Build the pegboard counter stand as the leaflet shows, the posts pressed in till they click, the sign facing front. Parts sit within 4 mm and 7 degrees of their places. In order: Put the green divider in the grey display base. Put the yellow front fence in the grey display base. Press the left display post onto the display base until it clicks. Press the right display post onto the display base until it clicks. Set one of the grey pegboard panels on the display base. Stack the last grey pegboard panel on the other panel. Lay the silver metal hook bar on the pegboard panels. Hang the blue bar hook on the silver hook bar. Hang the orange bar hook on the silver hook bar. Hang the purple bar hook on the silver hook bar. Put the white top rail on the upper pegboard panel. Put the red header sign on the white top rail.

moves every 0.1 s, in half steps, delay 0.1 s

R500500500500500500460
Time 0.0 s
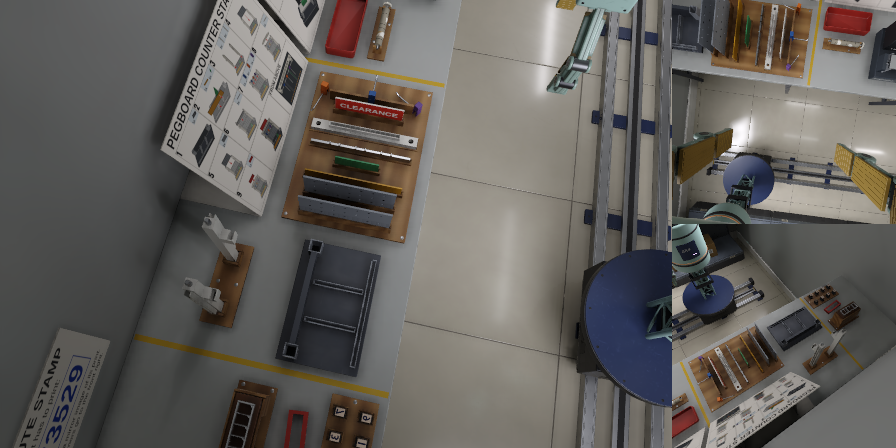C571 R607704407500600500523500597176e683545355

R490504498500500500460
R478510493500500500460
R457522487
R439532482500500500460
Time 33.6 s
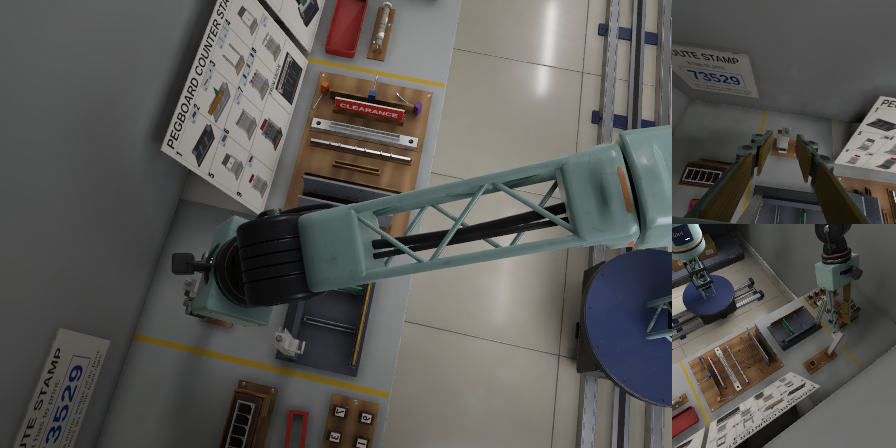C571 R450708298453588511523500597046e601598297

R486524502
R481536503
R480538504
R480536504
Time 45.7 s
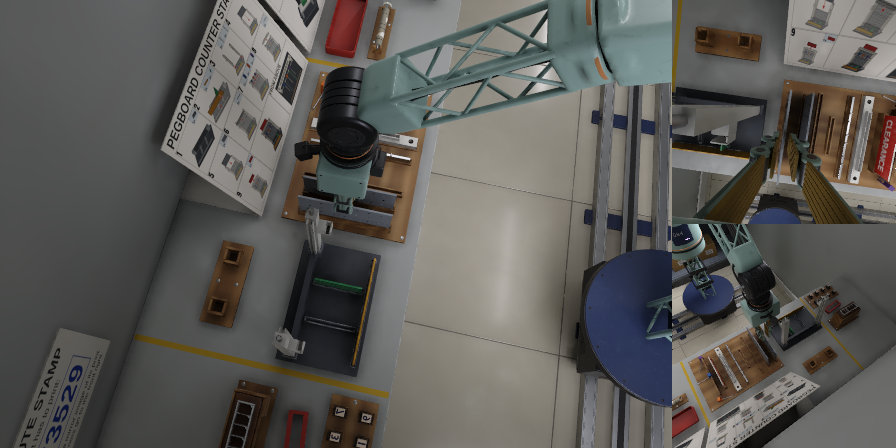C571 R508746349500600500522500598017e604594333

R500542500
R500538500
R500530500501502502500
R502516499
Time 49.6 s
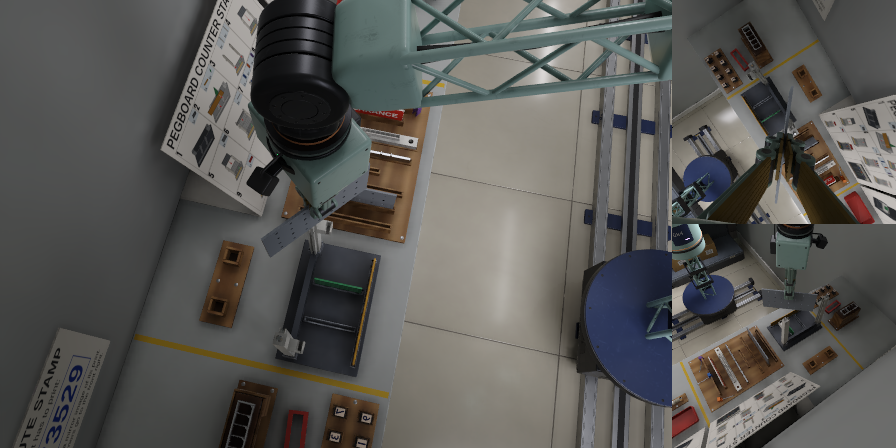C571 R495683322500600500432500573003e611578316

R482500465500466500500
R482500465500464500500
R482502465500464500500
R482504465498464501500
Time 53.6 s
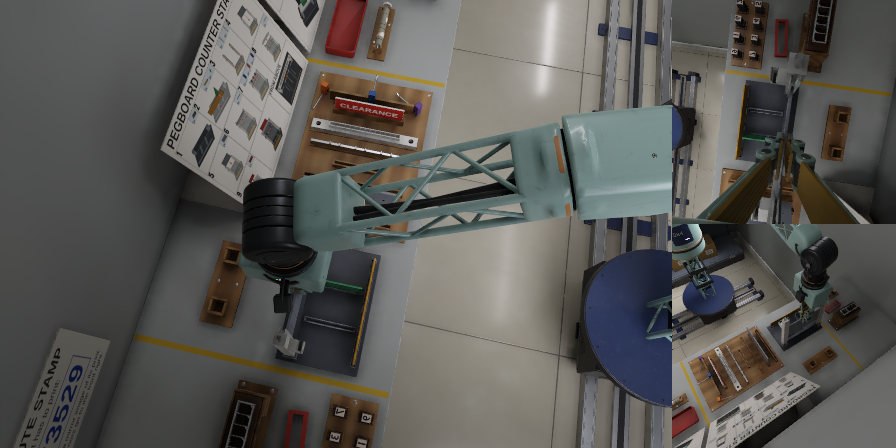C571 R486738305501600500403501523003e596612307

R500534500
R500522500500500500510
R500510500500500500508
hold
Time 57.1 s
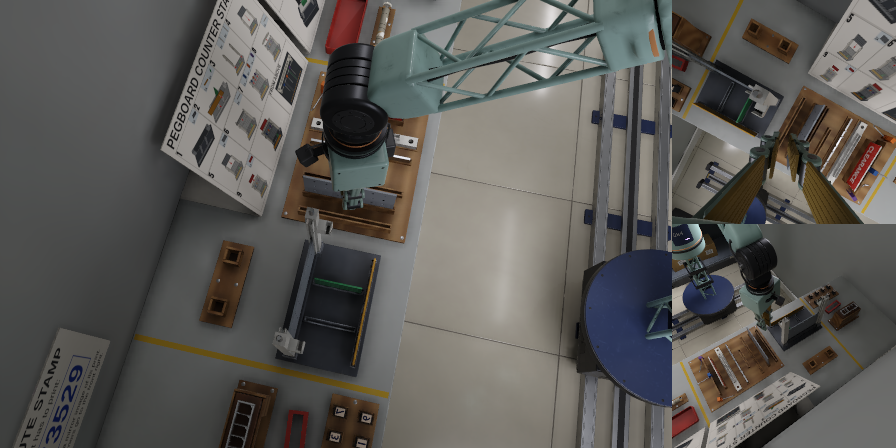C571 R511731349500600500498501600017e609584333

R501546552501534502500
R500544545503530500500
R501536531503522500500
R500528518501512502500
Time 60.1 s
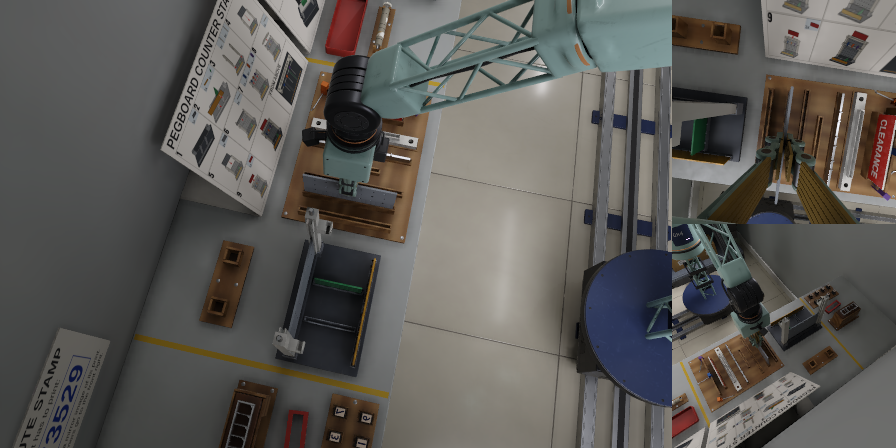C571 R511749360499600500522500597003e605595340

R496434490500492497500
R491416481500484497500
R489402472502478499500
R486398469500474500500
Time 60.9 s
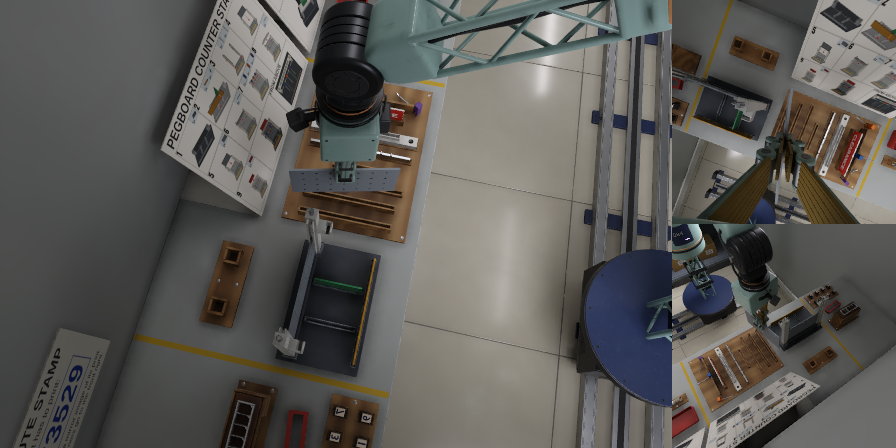C571 R506710350499600500494500600003e613575331

R485398465499472498500
R481406463499470498500
R480428456499466498500
R479454455500462500500
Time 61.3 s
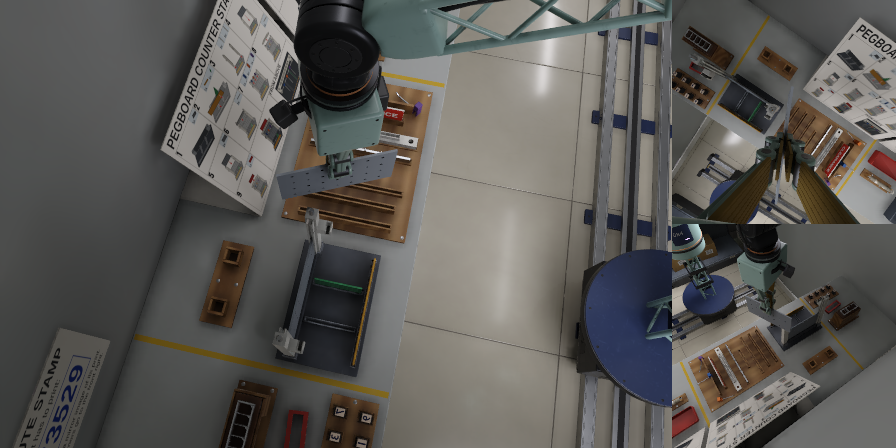C571 R503688342499600500472500596003e615571326

R479476455500462500500
R479488452500462500500
R477498453500462500500
R479500455500462500500
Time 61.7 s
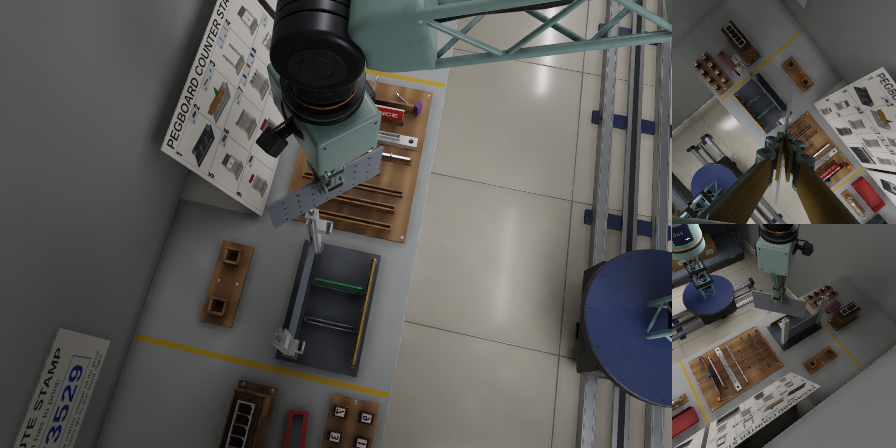C571 R498683331500600500445500584003e613574320

R479500455498462501500
R479500452498462501500
R479502455500464500500
R479500455500464500500
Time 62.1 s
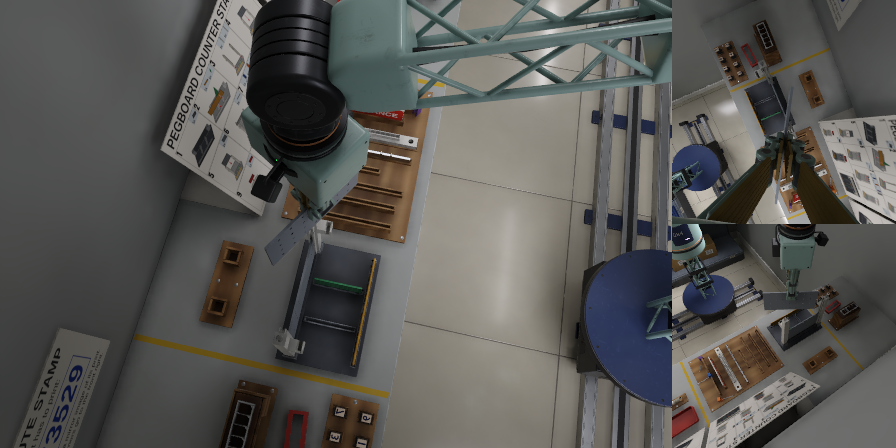C571 R493683320500600500421500562003e609580315

R480500453500462500500
R480504453498462501500
R479506455498464501500
R480506459498466501500
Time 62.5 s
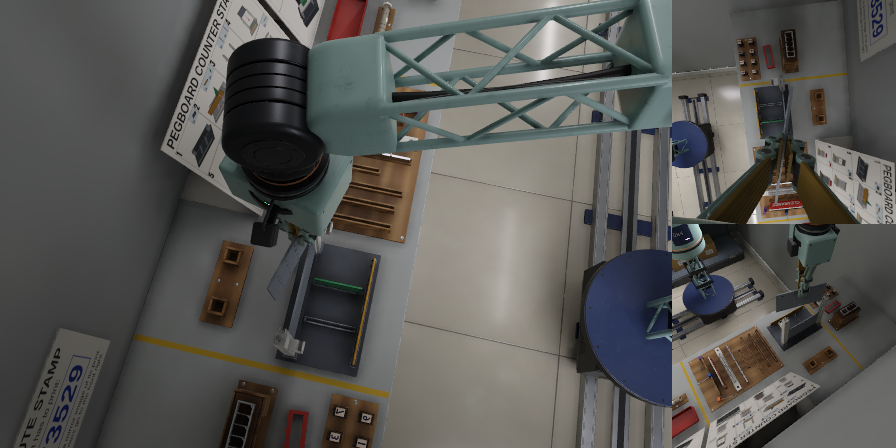C571 R489684311500600500408500540003e606587309

R485514468500474500500
R491520478500484500500
R495528488498492501500
R497530497
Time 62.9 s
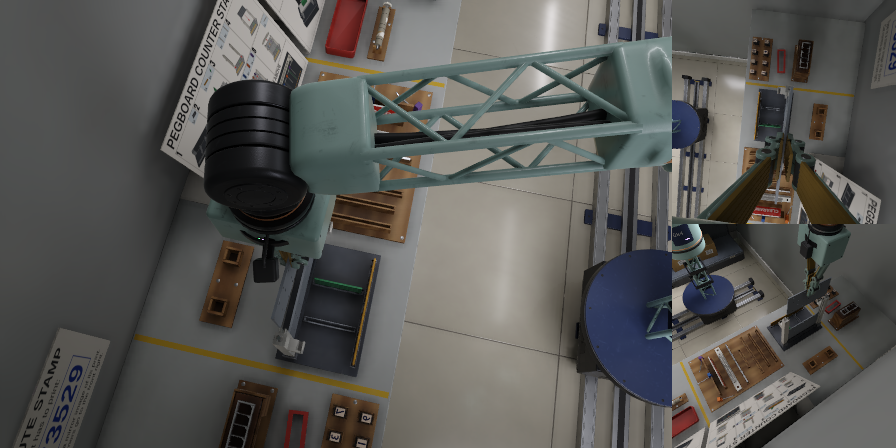C571 R486687305501600501403500523003e603592306

R500518500
hold
hold
hold
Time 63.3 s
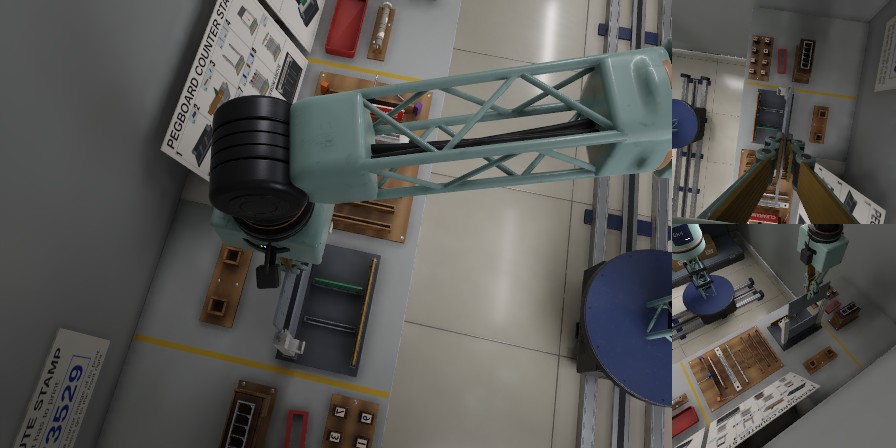C571 R486690305500600500403500523003e604592307

hold
R500504500
R500510500
R500512500
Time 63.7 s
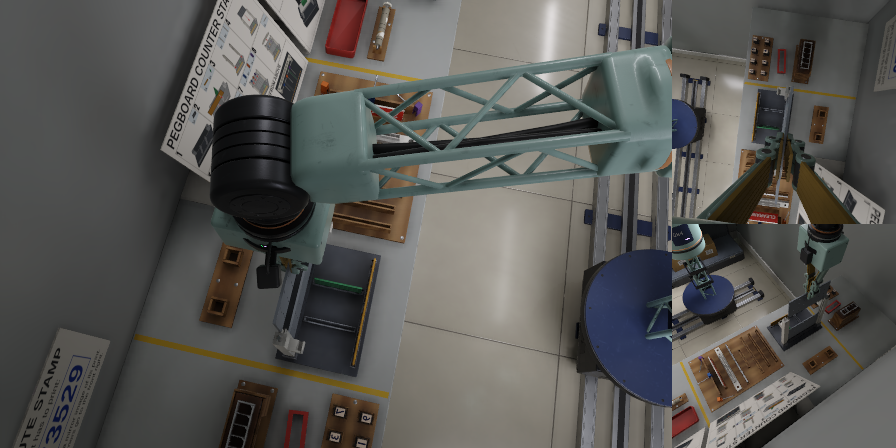C571 R486692305500600500403500523003e603592307

R500510500
R500508500
R500510500
R500512500
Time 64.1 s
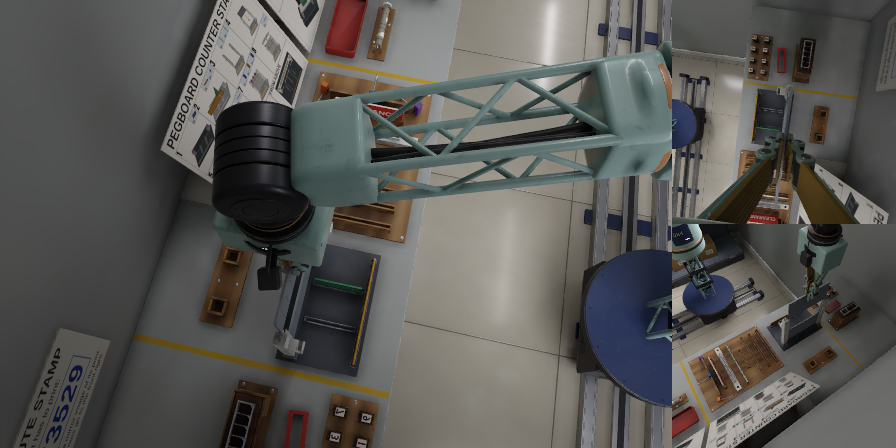C571 R486694305500600500403500523003e603593307

R500510500
hold
hold
hold
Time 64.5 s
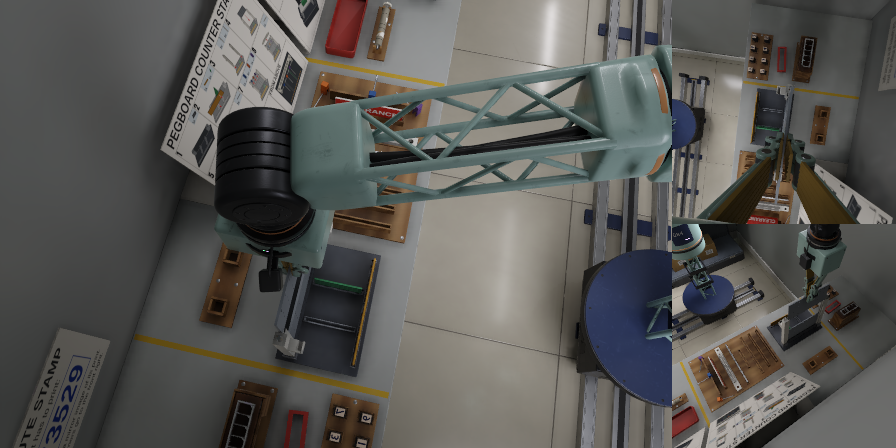C571 R486695305500600500403500523003e603593307

R500518500
R500538500
R498564501
R500576500
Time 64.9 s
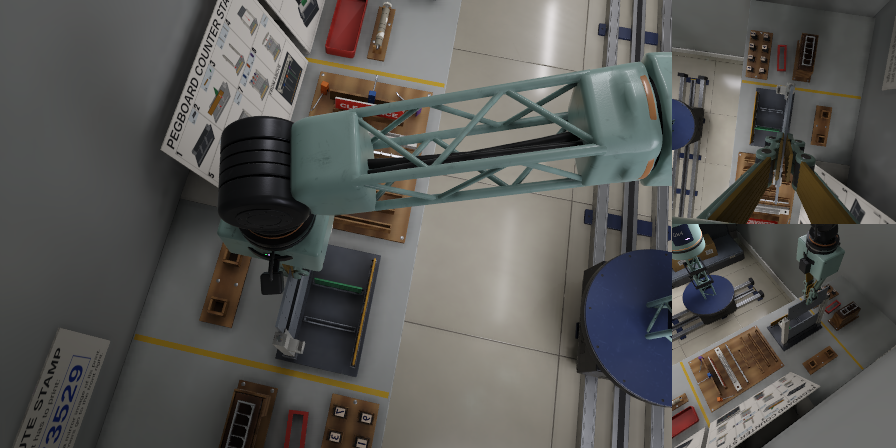C571 R486705305501600500403501523003e602596307

R500576500
R500560500
R500540500
R500526500500500500510
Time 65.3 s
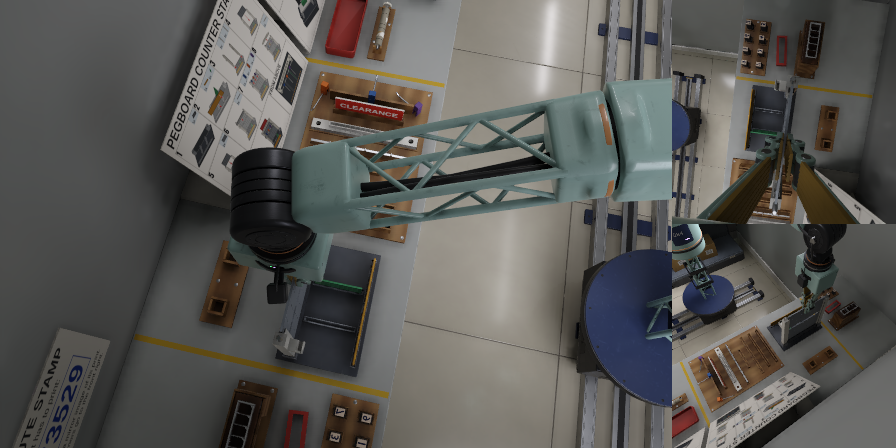C571 R486717305500600500403500523003e600601307

R500510500500500500508
hold
hold
hold
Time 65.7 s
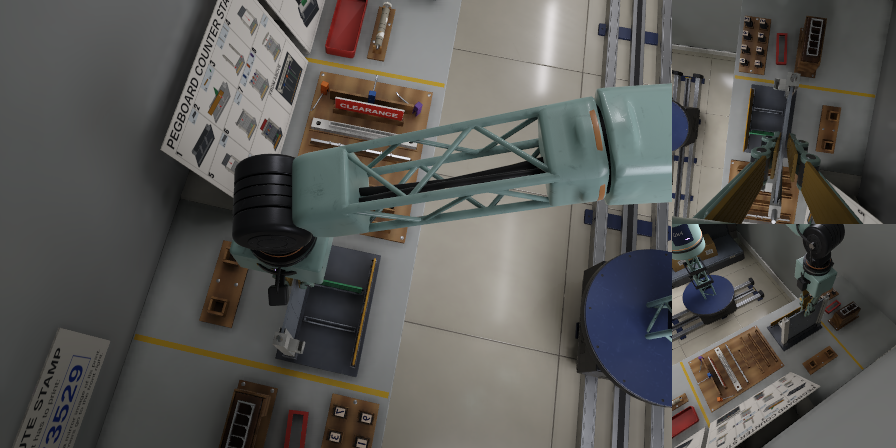C571 R486718305500600500403500523014e600602307

hold
R500484500
R500466500
R500450500
R501448502
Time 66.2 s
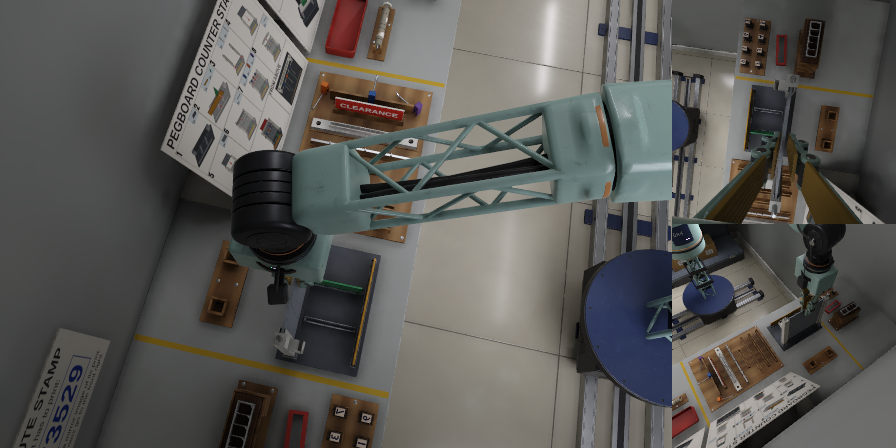C571 R486713305500600500403500523014e601599307

R504458510500506500500
R508468525500512500503
R516476542499520498500
R520480557499530498500
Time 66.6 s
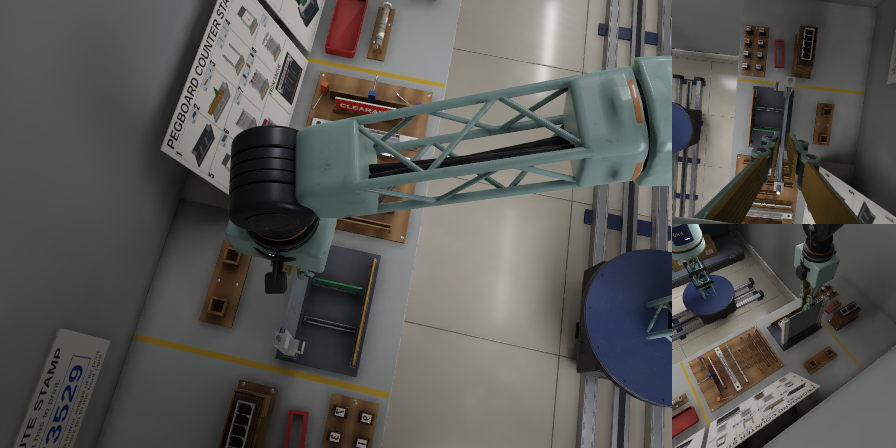C571 R487705308499600500404500529015e603592309

R524482567500534500500
R527484570502536499500
R527490570500536497500
R525494571500536497500
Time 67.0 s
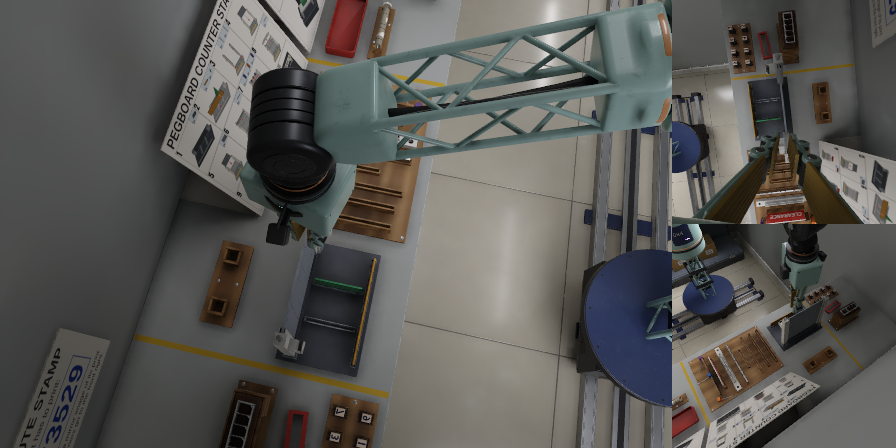C571 R493701323499600500415500553017e607584318

R527504570502538499500
R527514570502538499500
R525534571500536500500
R525552571500536500500
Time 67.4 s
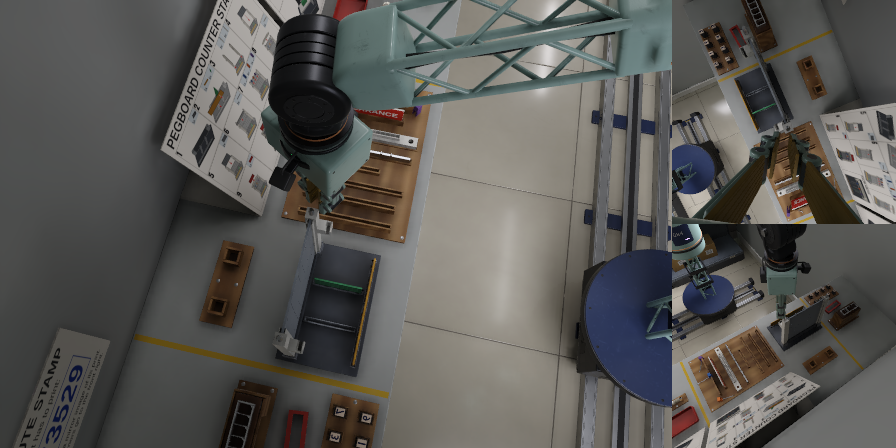C571 R499704340500600499436500577017e610581327

R527568570502536499500
R525574568502536499500
R524578570503536500500
R525576571501534502500
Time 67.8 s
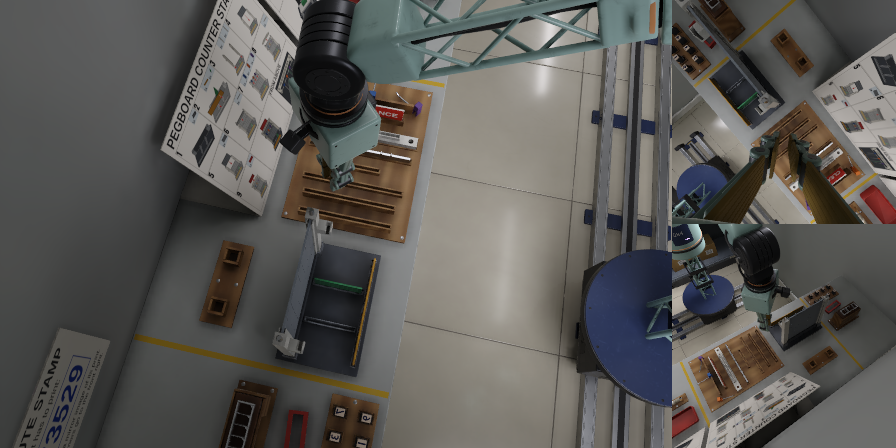C571 R504718353500600499457501590017e609585336

R525576568501534502500
R525578568501536502500
R525578568503536500500
R527576570503536500500
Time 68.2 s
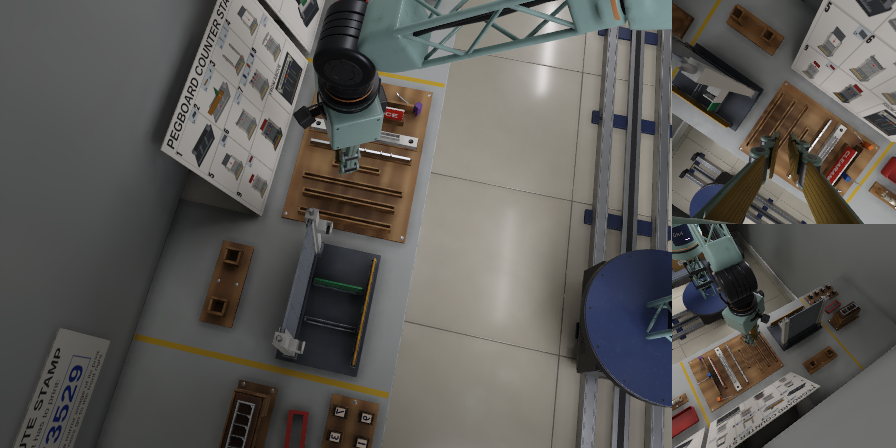C571 R510737371500600499487501599017e608592346

R525578568501536502500
R525576568501534502500
R523572562501532502500
R519566555501528502500
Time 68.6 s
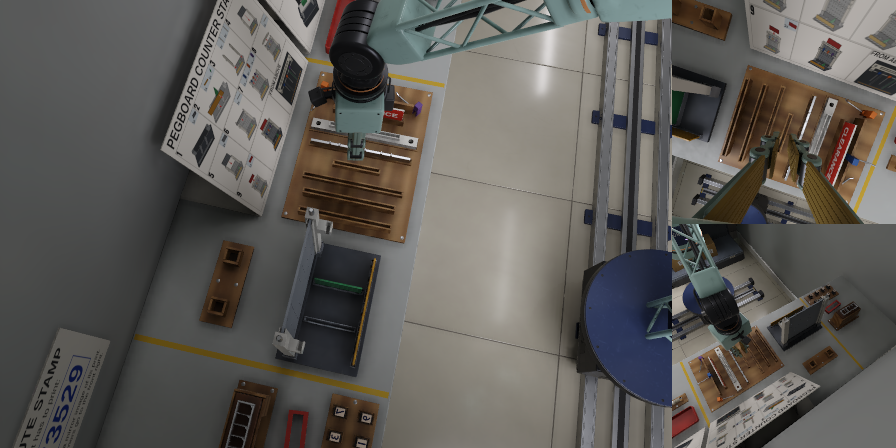C571 R515752384500600499510501599017e607601356

R513550536503518500500
R506532519503510500500
R501516504
hold
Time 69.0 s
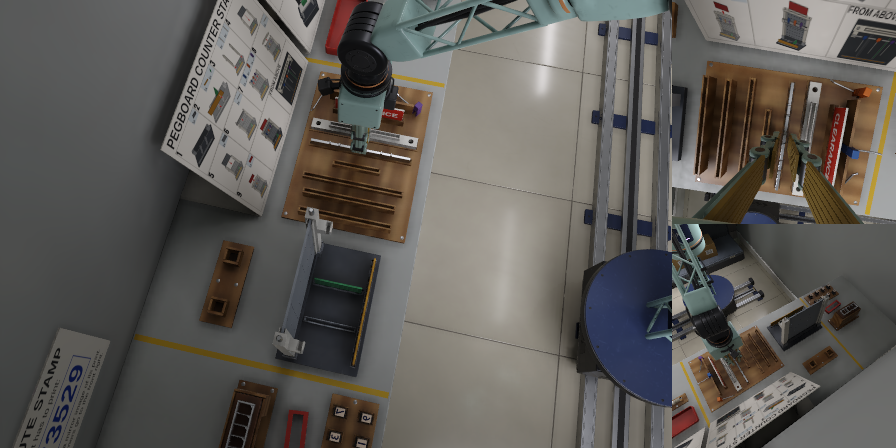C571 R518762391501600499523500597017e606607360

hold
hold
R502512499
R502524499
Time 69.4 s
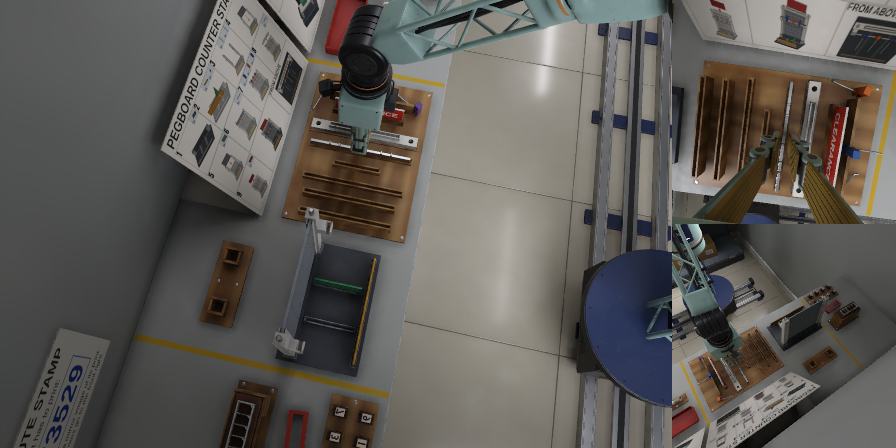C571 R518763391500600500523500597017e606607360

R500530500
R500524500500500503500
R500514500
hold
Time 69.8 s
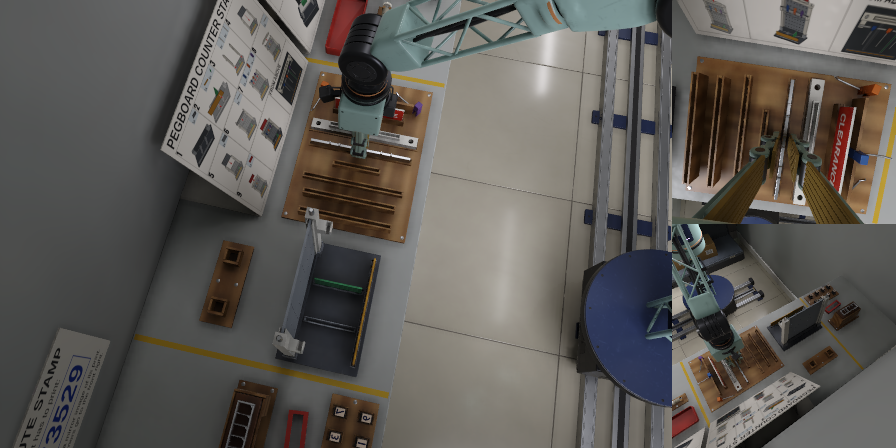C571 R518768390500600500523500597017e606610360

hold
R500500500500500500483
R500500500
hold
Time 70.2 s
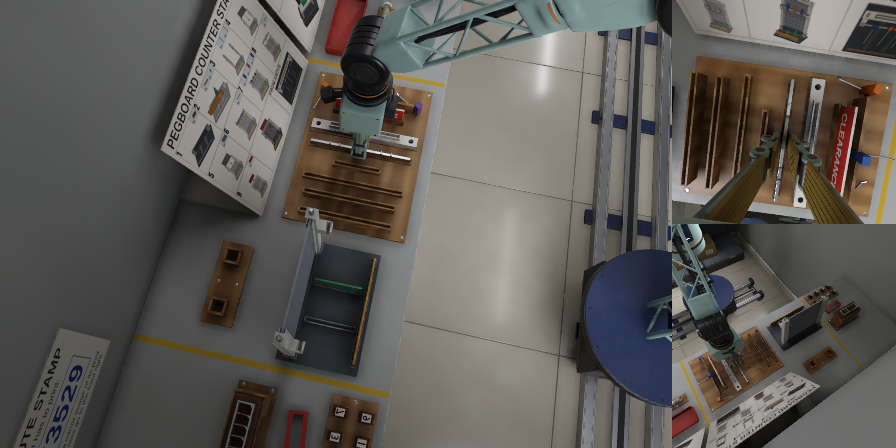C571 R518768390499600500523500597006e606610360

hold
hold
hold
R500484500
R500468497500498500500
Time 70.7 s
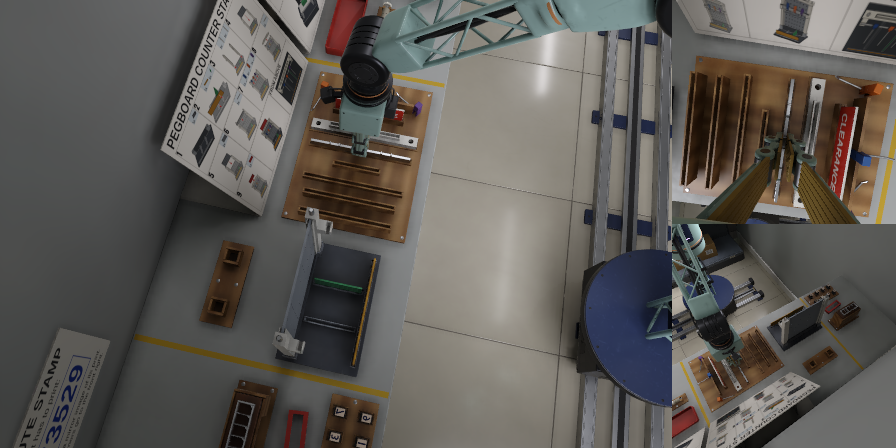C571 R518767390499600500523500597005e606609360

R498452489502494499500
R494444478502490499500
R490430464500482497500
R488420450500474497500
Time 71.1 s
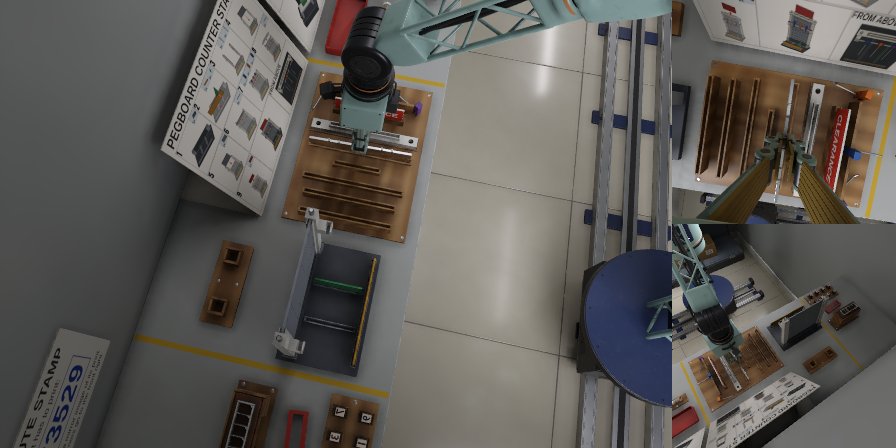C571 R517757387499600501517499599005e608600356

R484416442502470499500
R484414439502470499500
R484412439500470497500
R481412439500468497500
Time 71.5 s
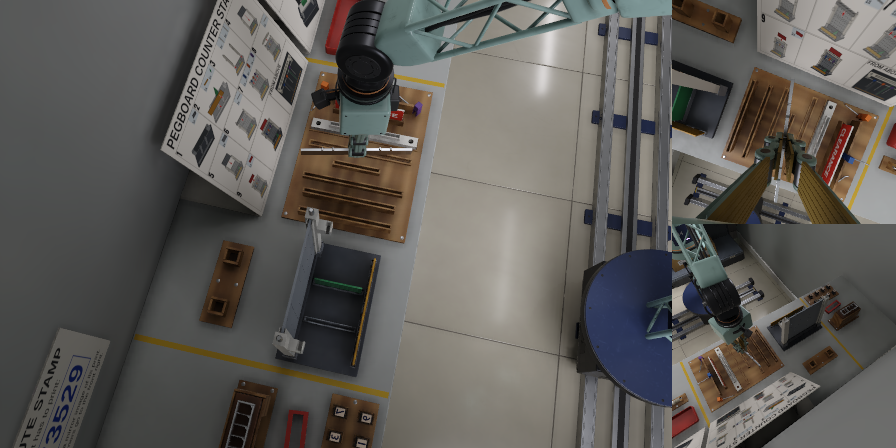C571 R513736373498600502491498600005e610587346

R483414441500468497500
R484414439502470499500
R483414441500470500500
R484414439499468498500
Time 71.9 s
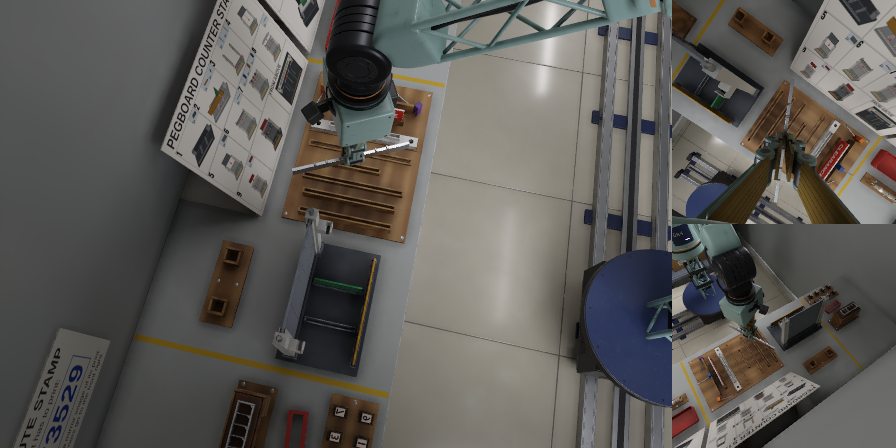C571 R509717360498600503468496595005e613577337

R483416438499468498500
R483422435500468500500
R480438432500466500500
R479460431500464500500
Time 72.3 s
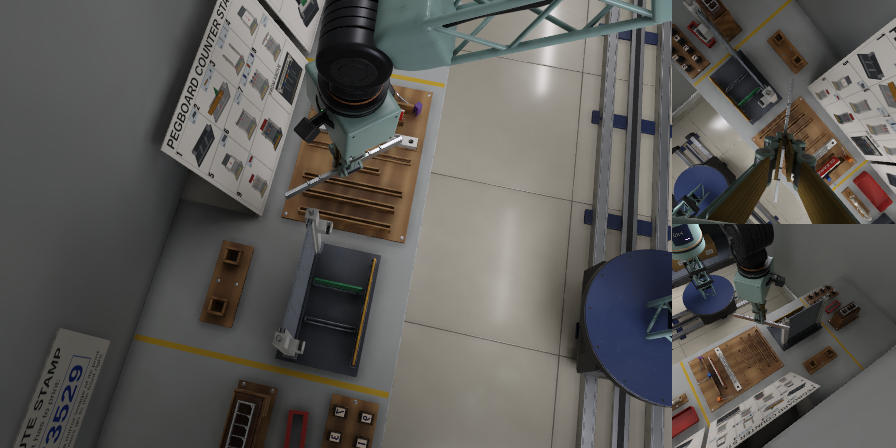C571 R506700345497600503445496583005e616570328

R478482429500464500500
R480492429501464502500
R479500428500464503500
R480502429500464503500
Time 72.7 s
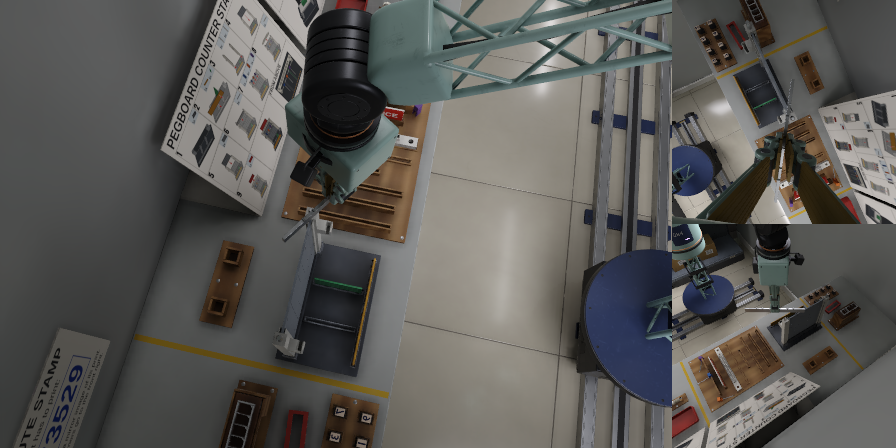C571 R501698330496600503424495565005e615571319

R480502429500464503500
R480504429500464503500
R480510429500464503500
R482518431500466503500
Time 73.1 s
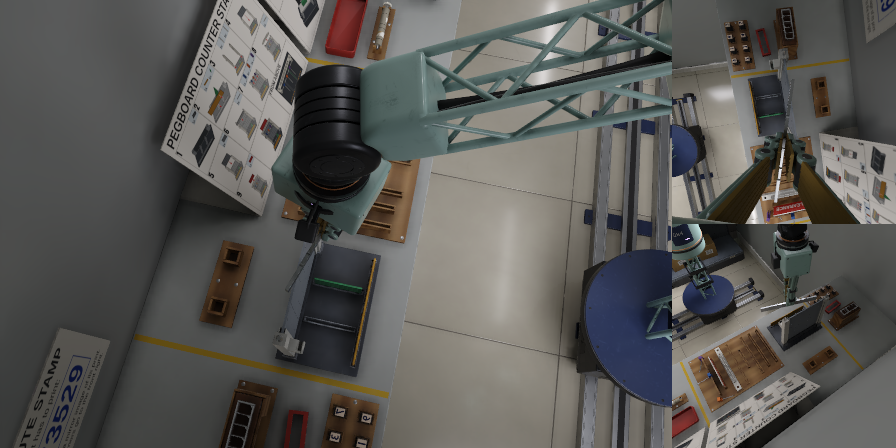C571 R497699314494600503409493541005e613574311

R485530441500470503500
R487544455498476501500
R491560471497484503500
R494566484497492503500
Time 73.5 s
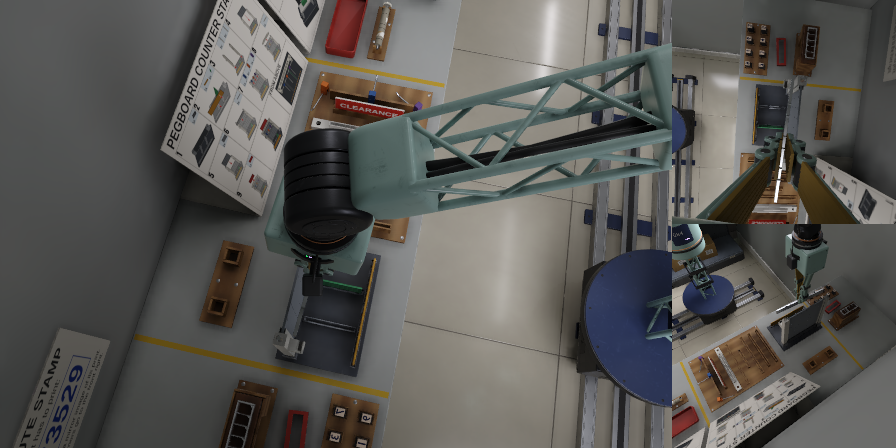C571 R494707304493600502403493524005e609580305

R499554493
R500540500
R501518502
hold
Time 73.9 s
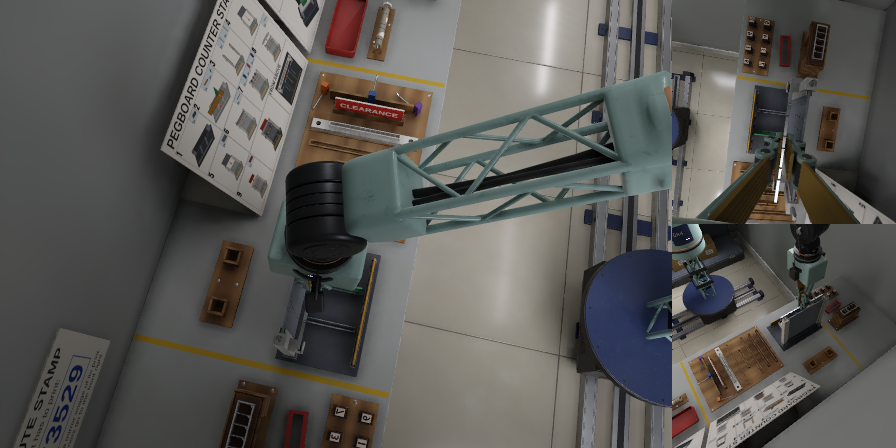C571 R494718303492600501403492522005e607583305

hold
hold
hold
R500504500
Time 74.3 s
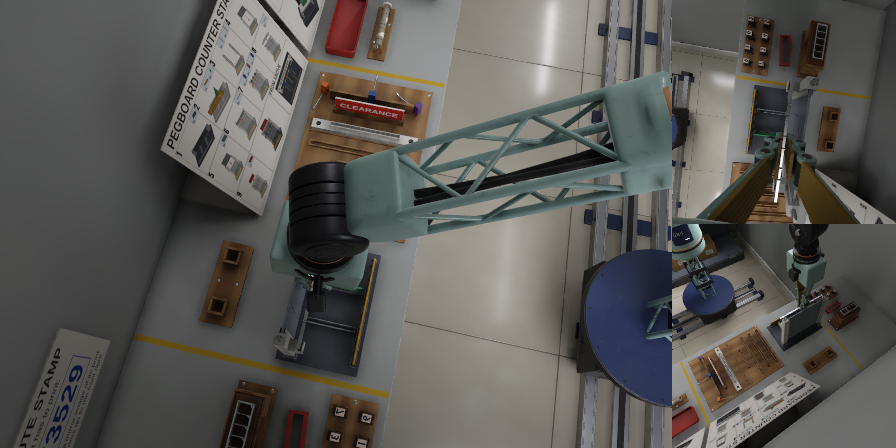C571 R494718303492600501403492522005e608583305

R500508500502500499500
R500510500
R499510498
R500510500
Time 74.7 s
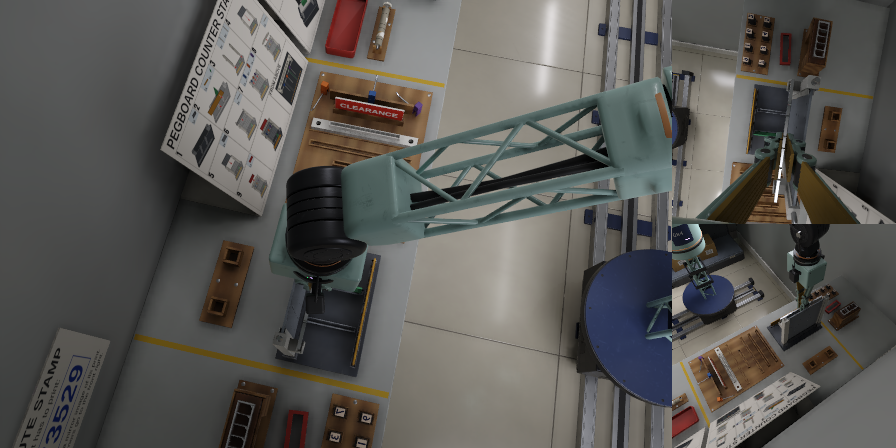C571 R494719303493600501403493522005e607585305

R500512500
R500510500
R500510500
R500510500
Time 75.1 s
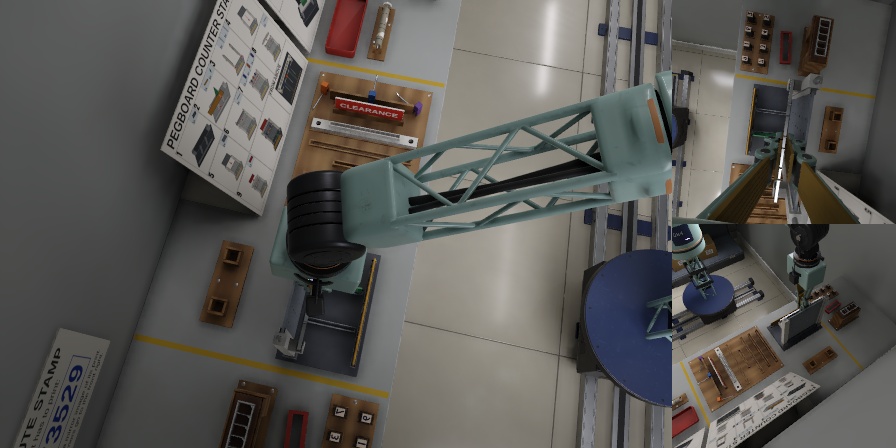C571 R494722303493600502403493523005e606586305

R498510501
R498510501499500498500
R500510500499500496510
R502506499500500497506
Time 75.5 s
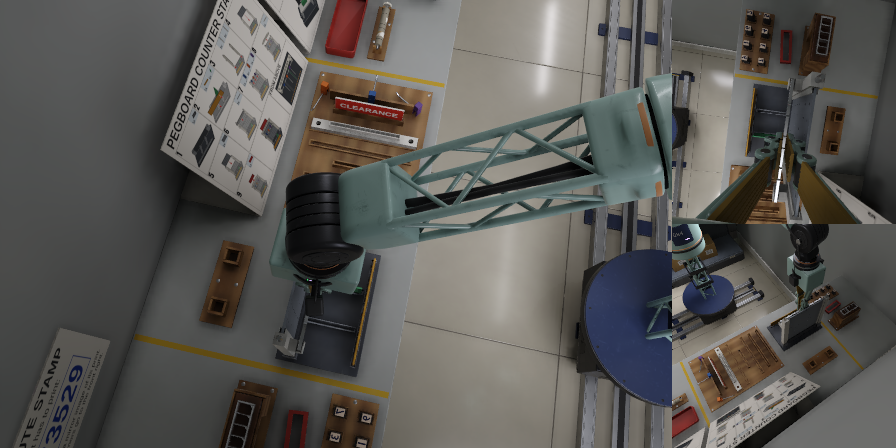C571 R494724303495600501403495523008e605589305

R504502499
hold
hold
hold
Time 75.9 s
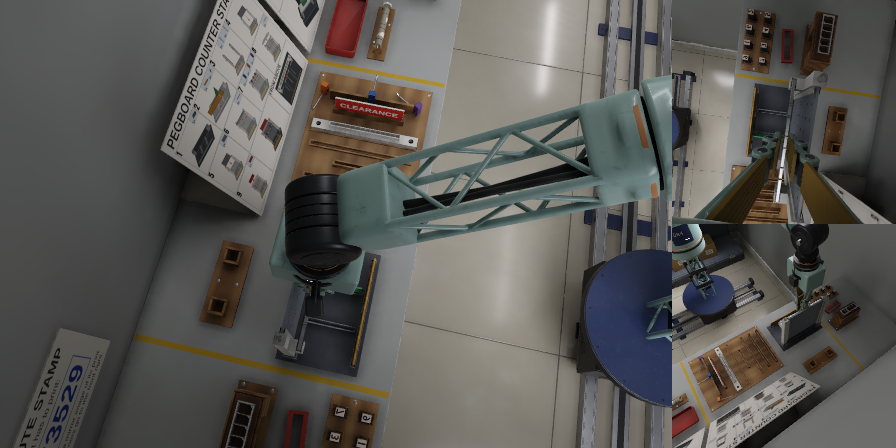C571 R494724303494600501403494523012e605588305

hold
hold
R500484500
R502466499500500500516
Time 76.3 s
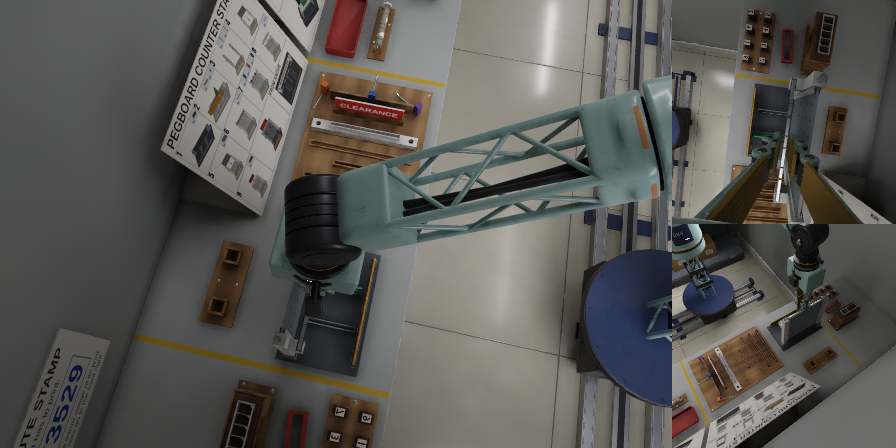C571 R494722303495600501403494523012e605588305

R502440499
R501426502
R501432510
R506446522
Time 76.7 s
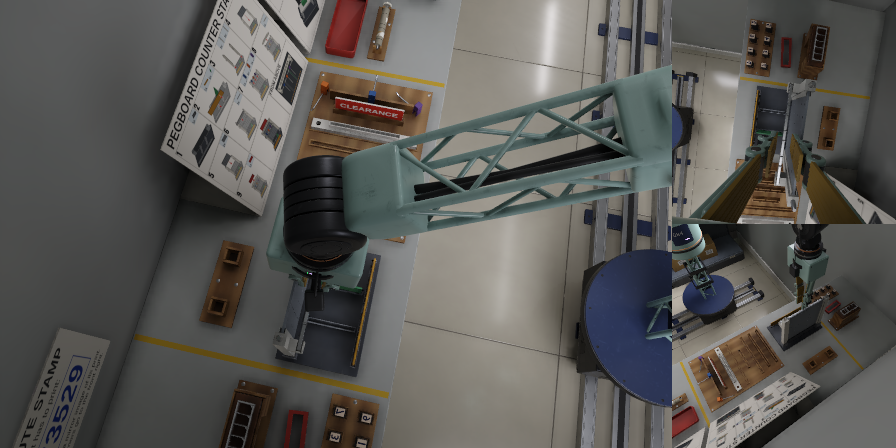C571 R495709303494600501403494523028e609580305

R512460540
R516466558
R519472579499500496500
R522484595
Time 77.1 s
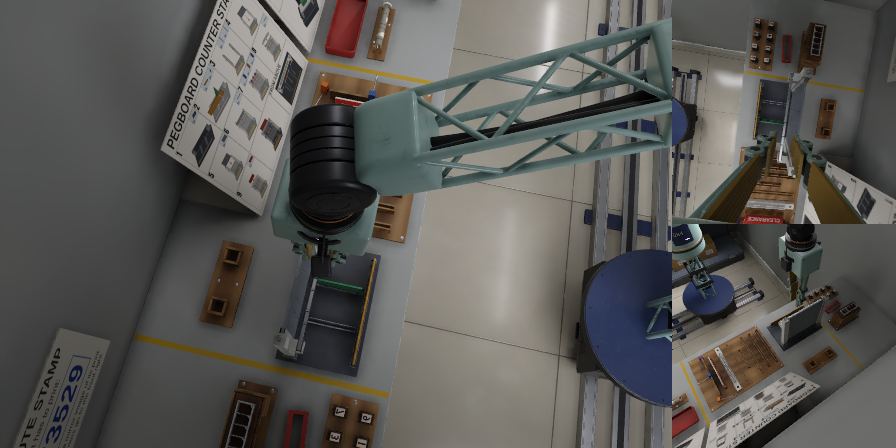C571 R498701316495600501403494523028e612574312

R525496601
R528504601
R525520598
R525536595500500497500
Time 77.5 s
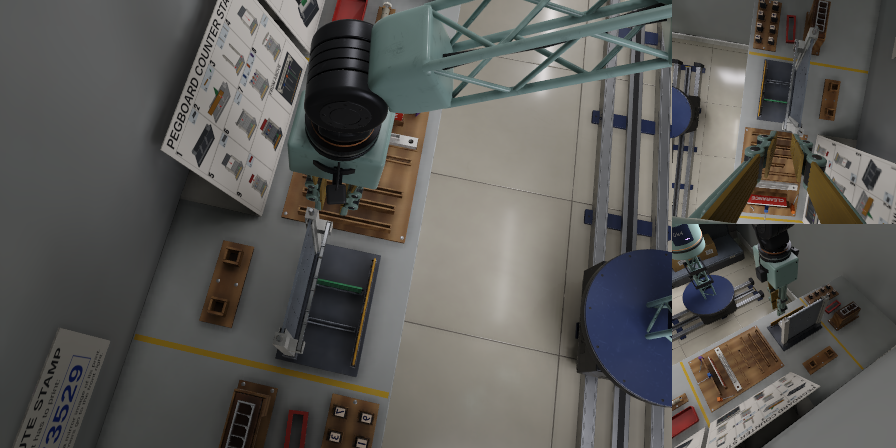C571 R503702338495600500403495522028e615571325

R524546591
R523552589
R524554588503500497500
R523550589
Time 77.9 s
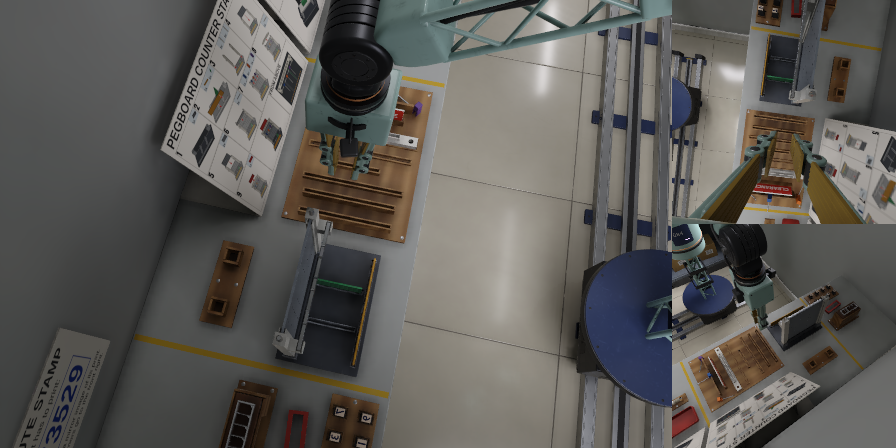C571 R509715360497600500403497522028e614575337

R523552589502500499500
R523554586
R521552588
R523552589
